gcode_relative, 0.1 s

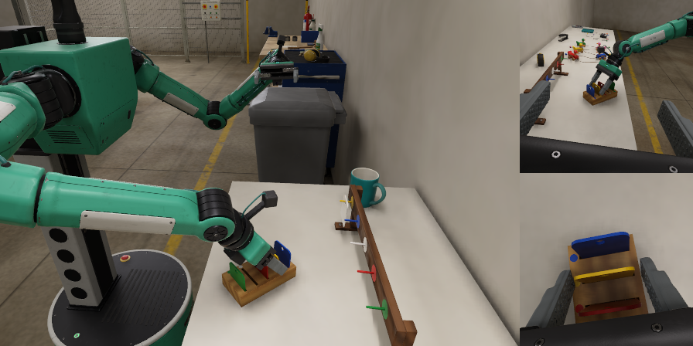R 644 -422 53, 46 39 -80, 64 -77 -1, 67. L 632 83 323, -1 -100 -7, -100 1 -6, 110. Camera 665 -963 550, -7 88 -47, 100 8 0

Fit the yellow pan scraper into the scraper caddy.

T1 G91 G1 X0.0 Y0.0 Z0.0 A0.0 B0.0 C0.0 S70.7
